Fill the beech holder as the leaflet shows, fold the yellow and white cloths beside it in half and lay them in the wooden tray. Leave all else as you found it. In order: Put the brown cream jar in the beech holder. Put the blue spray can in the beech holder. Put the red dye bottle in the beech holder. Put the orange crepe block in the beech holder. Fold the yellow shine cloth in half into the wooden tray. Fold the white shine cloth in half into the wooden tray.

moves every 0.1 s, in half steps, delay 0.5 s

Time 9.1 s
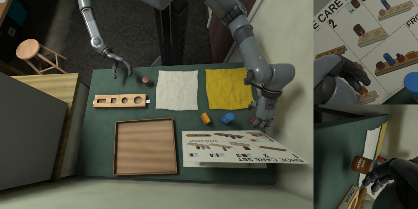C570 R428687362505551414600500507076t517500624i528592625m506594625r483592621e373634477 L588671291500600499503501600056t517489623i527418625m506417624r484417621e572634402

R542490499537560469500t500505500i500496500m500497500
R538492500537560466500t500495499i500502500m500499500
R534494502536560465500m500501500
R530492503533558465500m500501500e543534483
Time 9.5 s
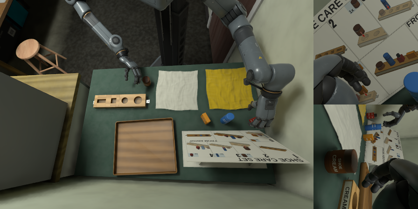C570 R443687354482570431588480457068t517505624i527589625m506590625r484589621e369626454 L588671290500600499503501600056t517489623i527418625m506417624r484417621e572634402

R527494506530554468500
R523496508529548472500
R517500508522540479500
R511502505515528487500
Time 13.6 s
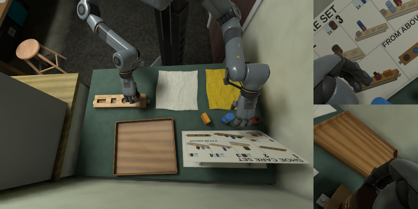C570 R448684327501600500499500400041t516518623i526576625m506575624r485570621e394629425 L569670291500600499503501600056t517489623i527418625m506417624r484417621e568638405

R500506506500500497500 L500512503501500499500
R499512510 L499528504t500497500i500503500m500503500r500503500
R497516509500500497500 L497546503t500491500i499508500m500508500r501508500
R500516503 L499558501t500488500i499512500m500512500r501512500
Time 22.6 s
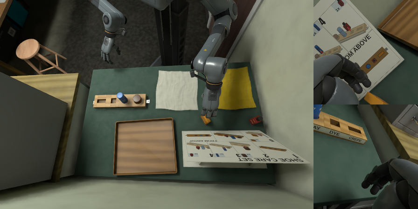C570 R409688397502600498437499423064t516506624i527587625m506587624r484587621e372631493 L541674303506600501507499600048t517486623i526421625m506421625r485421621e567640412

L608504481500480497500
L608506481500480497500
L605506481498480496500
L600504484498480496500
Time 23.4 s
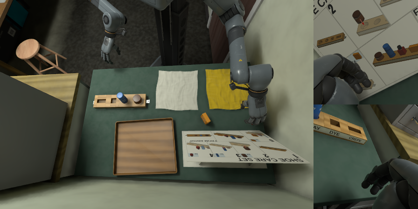C570 R409688397502600498437499423064t516506624i527587625m506587624r484587621e372631493 L588676294508600502477499597048t517486623i526421625m506421625r485421621e571635407

hold
hold
hold
L501510501
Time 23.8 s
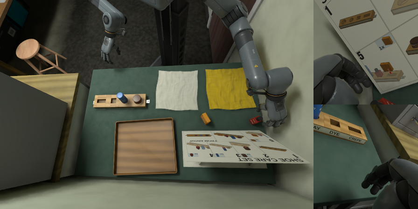C570 R409688397502600498437499423064t516506624i527587625m506587624r484587621e372631493 L605677290508600503467500594048t517486623i526421625m506421625r485421621e573633400

L501524501
L500540500501498499500
L500550500t500497500i500503500m500503500r500503500
L499556501t500491500i499509500m500508500r501509500
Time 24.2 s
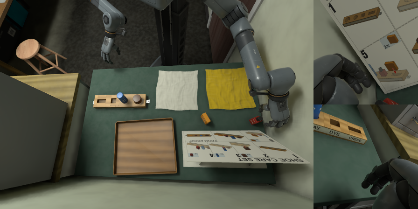C570 R409688397502600498437499423064t516506624i527587625m506587624r484587621e372631493 L606677290509600503466501594048t517486623i526421625m506421625r485421621e573632399

L499554501t500488500i499513500m500512500r501512500
L500542500t500489500i499513500m500512500r501513500
L500528500t500490500i499507500m500511500r501506500
L499518501t500498499i500503499m500500499r501506500
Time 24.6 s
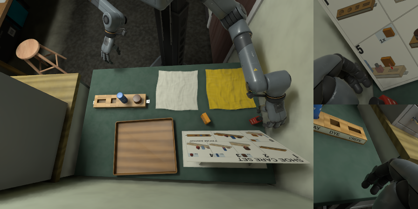C570 R409688397502600498437499423064t516506624i527587625m506587624r484587621e372631493 L607683290509600503465500594048t517486623i526421625m506421625r485421621e572634399

L500514503500500500500t501490498i500505498m500500499
Lt502483495i499509497m500502498
Lt502482495i499511497m500504498
Lt503481495i499512497m500506498r500501500
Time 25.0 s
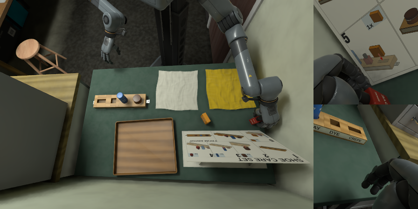C570 R409687397502600498437499423064t516506624i527587625m506587624r484587621e372631493 L607693290509600503465501594027t517477624i525434626m506433625r486435621e569637397

Lr500502500
L501504501m500506499
L500492500
L494478500
L469462504500502500500
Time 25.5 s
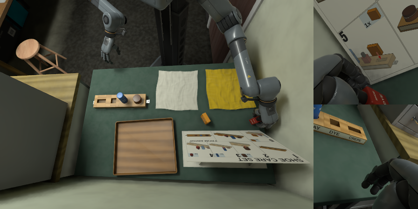C570 R408688397502600498437499423064t516506624i527587625m506587624r484587621e372631493 L606694290510599502465501594025t516475623i525434625m506433624r486439621e568637397

L440458512500504500500
L416462514500504500500e498506534
L401470515501506501500
L394472513501506501500
L394474516501506501500
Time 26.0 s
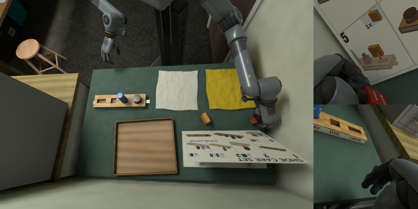C570 R409688397502600498437499423064t516506624i527587625m506587624r484587621e372631493 L606692290509600503465501594025t516475623i525434625m506433625r486441621e569637398

L394474516500506500500
L394472516500506500500
L393472515501506501500
L393476515501506501500
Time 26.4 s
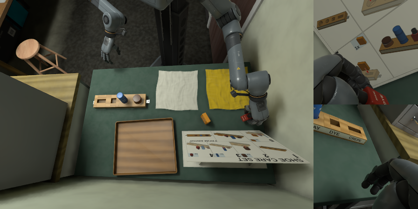C570 R408688397502600498437499423064t516506624i527587625m506587624r484587621e372631493 L589684293510600502469501595025t516475623i525434625m506433625r486441621e568638405

L393480515501506501500
L393484515501506501500e481514491
L393486515500506500500e481512485
L392486516500506500500e478516482
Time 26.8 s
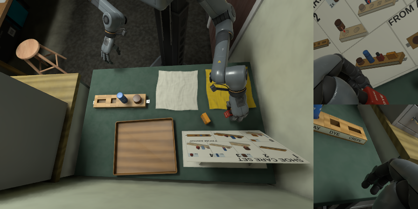C570 R409688397502600498437499423064t516506624i527587625m506587624r484587621e372631493 L567678297510599502473501596025t516475623i525434625m506433625r486441621e564642409

L392486516501506501500e474518475
L393488515501506501500e472518471
L393488515501506501500e468518467
L392488516500506500500e462518464
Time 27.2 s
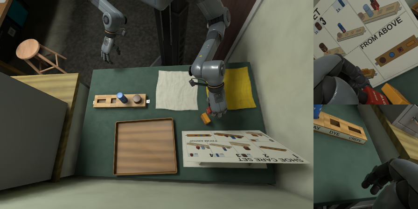C570 R409688397502600498437499423064t516506624i527587625m506587624r484587621e372631493 L544674301510600502477501597025t516475623i525434625m506433625r486441621e560645409

L392486516500506500500e459518462
L392486516501506501500e455516458
L392486516501506501500
L392486516500506500500
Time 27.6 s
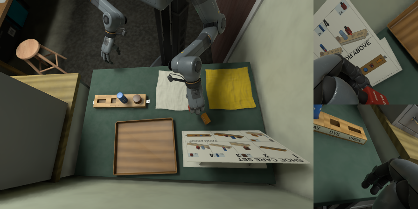C570 R409688397502600498437499423064t516506624i527587625m506587624r484587621e372631493 L520671305510600501481501598025t516475623i525434625m506433625r486441621e555649404

L394488516500506500500
L394488516501506501500
L392486516501506501500
L392486516500506500500t504482496m500506498
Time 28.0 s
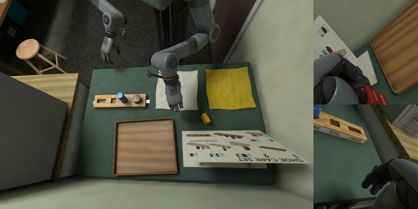C570 R409688397502600498437499423064t516506624i527587625m506587624r484587621e372631493 L497668309510600501485500599025t516475623i525434625m506433625r486441621e546653396

L394486516500506500500e431498463
L393486518500506503500e428494466
L393488518500506503500
L393488518500506500500
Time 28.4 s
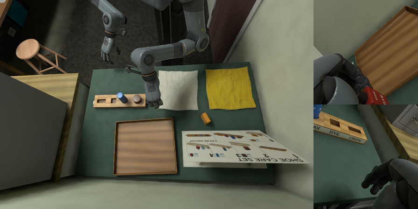C570 R409688397502600498437499423064t516506624i527587625m506587624r484587621e373631493 L474665313510600501489500599025t516475623i525434625m506433625r486441621e532655387

L392490516500506500500
L392496516501506501500
L394506516500506503500
L403520516499506501500
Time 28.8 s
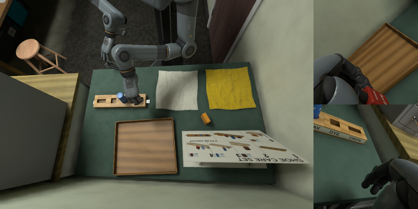C570 R409688397502600498437499423064t516506624i527587625m506587624r484587621e373631493 L451663317510600500493500600025t517475624i525434625m506433625r486441621e516655380

L428554512e466488501
L455582507
L473586505500502503500e503504506
L483574503e510500490
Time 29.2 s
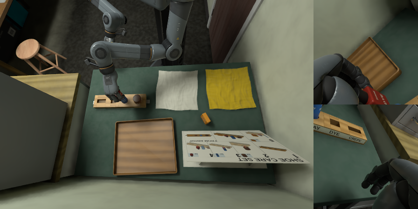C570 R408688397502600498437499423064t516506624i527587625m506587624r484587621e372631493 L427661321510600501497500600025t518475624i525434625m506433625r486441621e498652376

L492556500e515496478
L497540500e512494478
L499520501e508496486
hold
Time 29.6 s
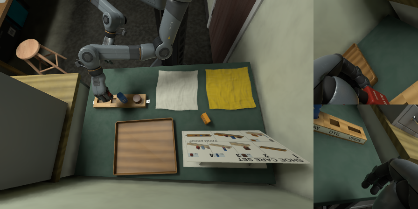C570 R408688397502600498437499423064t516506624i527587625m506587624r484587621e373631493 L411671324510599500500500600025t518475624i525434625m506433625r486441621e489649376

hold
hold
Lt502482495
L503500500501502499500
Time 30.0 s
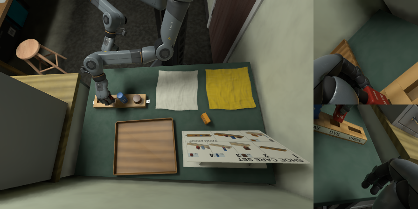C570 R409688397502600498437499423064t516506624i527587625m506587624r484587621e372631493 L408684325509600500501500600025t518475624i525434625m506433625r486441621e491648373

L506502503503504500500e510500493
L507506504e512498490
L504512504503502500500e510498490
L501518501e507498493
L500522500
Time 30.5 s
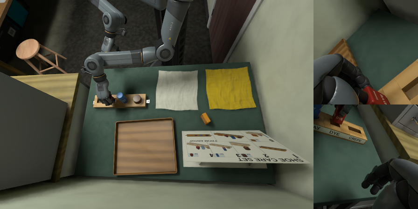C570 R409688397502600498437499423064t516506624i527587625m506587624r484587621e372631493 L408685325509600500501500600025t518475624i525434625m506433625r486441621e491648373

L500522500
L501520501e504498496
L501514501e505496491
L501506499
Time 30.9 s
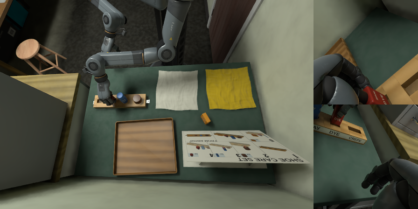C570 R409688397502600498437499423064t516506624i527587625m506587624r484587621e372631493 L409686325509600501503498600025t517475624i525434625m506433625r486441621e493648371

hold
hold
Lt501491498i500506498m500503499
Lt501500500i500501500m500501500
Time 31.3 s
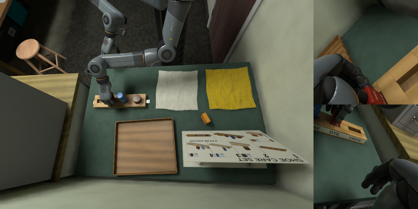C570 R408688397502600498437499423064t516506624i527587625m506587624r484587621e372631493 L409691326509600502503498600025t517475624i525434625m506433625r486441621e494648370

L500500500t500501500i500499500m500499500r500499500
L500498500t500501500i500498500m500498500r500498500
L500486500t500501500i500498500m500497500r500497500
L500468500t500502500i500497500m500497500r500496500
L501442499t500507500i501491500m500492500r499488500
